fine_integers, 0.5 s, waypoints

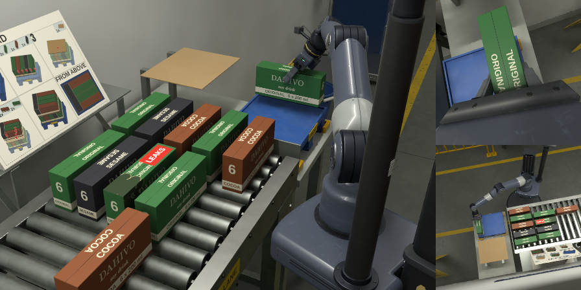R 629 -458 959, 52 18 -83, 33 -94 0, 58. Base. Camera -423 886 1699, 62 -59 -52, -69 -73 0
62878,-45829,95869,-28767,-4896,-8692,5793,0,0,0

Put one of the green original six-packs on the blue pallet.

62998,-45979,92303,-28739,-4901,-8782,4790,-2,-4,2
